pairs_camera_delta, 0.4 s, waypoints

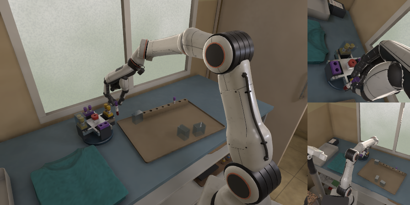R -180 -5 963, -7 85 52, -100 -7 -2, 5, tips 21 54 176, 33 83 178, 9 77 178, -14 61 80, -32 59 72. Base. Camera 709, 1 -85 -52

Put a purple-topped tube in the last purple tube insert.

position x=-73 y=+37 z=-58 rotation rx=+0.1 ry=+0.0 rz=+0.7 grip=-5 thumb thumb_x=+0 thumb_y=+8 thumb_z=-2 index index_x=-1 index_y=-4 index_z=-1 middle middle_x=+0 middle_y=-3 middle_z=-1 ring ring_x=+0 ring_y=+0 ring_z=+0 little little_x=+1 little_y=+0 little_z=+1 | base forward=+0 left=+0 turn_left=+0.0
